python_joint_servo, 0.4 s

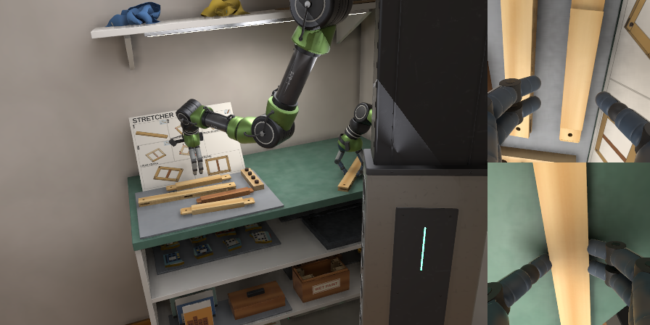R joints -39 15 76 23 -62 139, 464 130 20, -2 -8 -100, -27 -96 8, 32, tips 0 -24 144, 12 25 146, -12 25 146. L joints 65 20 79 22 -70 141, 348 708 85, -6 -3 -100, 88 47 -7, 55, tips 0 36 146, 12 -36 147, -12 -36 147. Torso joints 746. Base. Camera -980 188 662, 90 22 -38, 21 -97 -9
right.servo_j([-0.680, 0.256, 1.320, 0.393, -1.082, 2.423])
right.gripper.move(0.032)
right.move_thumb(0.000, -0.024, 0.144)
right.move_index(0.012, 0.025, 0.146)
right.move_middle(-0.012, 0.025, 0.146)
left.servo_j([1.127, 0.352, 1.374, 0.379, -1.220, 2.469])
left.gripper.move(0.055)
left.move_thumb(0.000, 0.036, 0.146)
left.move_index(0.012, -0.036, 0.147)
left.move_middle(-0.012, -0.036, 0.147)
torso.move(0.746)
base.move(0.000, 0.000, 0.000)

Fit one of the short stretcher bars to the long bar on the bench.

right.servo_j([-0.679, 0.259, 1.312, 0.395, -1.077, 2.419])
right.gripper.move(0.017)
right.move_thumb(0.000, -0.003, 0.136)
right.move_index(0.012, 0.006, 0.140)
right.move_middle(-0.012, 0.007, 0.140)
left.servo_j([1.116, 0.363, 1.256, 0.393, -1.122, 2.429])
left.gripper.move(0.053)
left.move_thumb(0.000, 0.036, 0.145)
left.move_index(0.012, -0.034, 0.147)
left.move_middle(-0.012, -0.034, 0.147)
